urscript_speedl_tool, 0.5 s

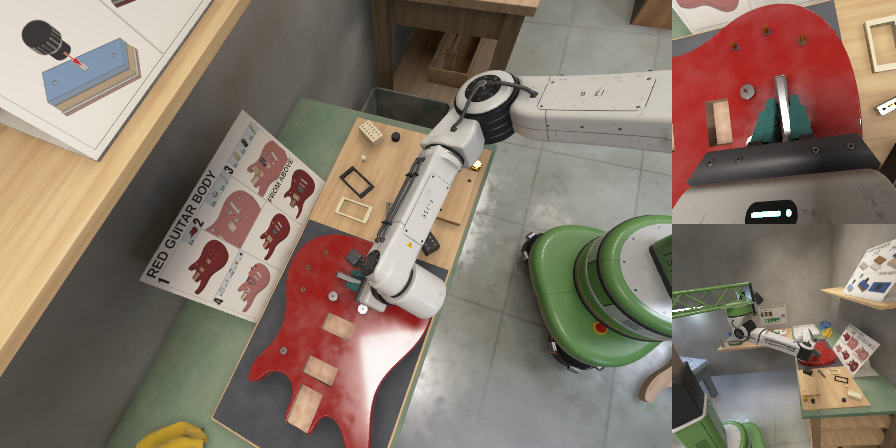R -90 749 152, -55 80 25, 41 0 91, 19. Base. Camera 1678, -17 92 36, 98 18 0

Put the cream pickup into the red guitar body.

speedl(in_tool([0.007, 0.000, -0.010, 0.00, 0.01, 0.00]), a=5)
rq_move(182)
set_base([0.000, 0.000, 0.000])
